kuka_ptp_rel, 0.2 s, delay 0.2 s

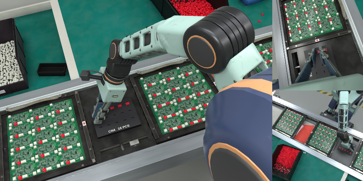R joints -39 45 2 89 33 41 89, 417 469 69, -12 39 -91, 96 29 0, 14. Torso joints 277. Base. Camera -141 300 898, 62 4 -78, -1 -100 -6

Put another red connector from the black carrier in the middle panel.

GRIP(14.2)
